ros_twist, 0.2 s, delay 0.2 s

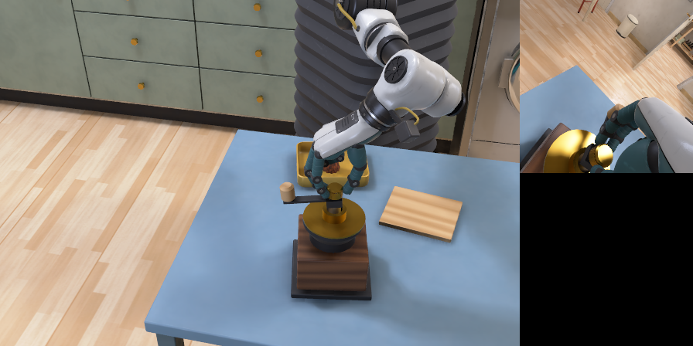R 509 -535 196, 0 -1 -100, -55 -84 1, 21, tips 14 27 124, 24 63 125, 6 64 126, -10 42 56, -22 42 51. Base. Camera 1187 -1091 902, -68 41 -61, 54 84 -3

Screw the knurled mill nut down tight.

twist: {linear: {x: 0.001, y: -0.002, z: 0.003}, angular: {x: 0.05, y: -0.03, z: 1.66}}
gripper: {position: 0.038}
thumb: {thumb_x: 0.005, thumb_y: 0.010, thumb_z: 0.000}
index: {index_x: 0.000, index_y: 0.007, index_z: 0.000}
middle: {middle_x: 0.005, middle_y: 0.009, middle_z: 0.003}
ring: {ring_x: 0.000, ring_y: -0.002, ring_z: 0.022}
little: {little_x: -0.004, little_y: -0.002, little_z: 0.018}
cmd_vel: {linear: {x: 0.000, y: 0.000}, angular: {z: 0.00}}
